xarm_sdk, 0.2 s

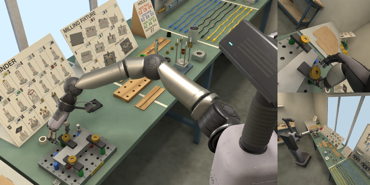R 578 -350 935, 1 0 -100, 79 62 1, 40, tips 8 11 105, 20 64 105, 5 63 105, -8 34 55. Base. Camera 423 474 1819, -12 -75 -65, -99 17 -1
arm.set_servo_cartesian([577.8, -350.2, 935.2, 179.6, 0.2, 128.2])
arm.set_gripper_position(426)
arm.move_thumb(7.9, 10.7, 104.5)
arm.move_index(19.9, 63.9, 105.1)
arm.move_middle(5.4, 63.3, 105.3)
arm.move_ring(-8.2, 33.8, 55.5)
base.move(0.0, 0.0, 0.0)

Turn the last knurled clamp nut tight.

arm.set_servo_cartesian([575.8, -349.7, 935.2, 179.5, 0.2, 128.1])
arm.set_gripper_position(406)
arm.move_thumb(12.9, 13.7, 104.5)
arm.move_index(19.6, 64.1, 105.0)
arm.move_middle(5.3, 62.5, 105.3)
arm.move_ring(-8.2, 33.9, 54.8)
base.move(0.2, 0.0, 0.0)
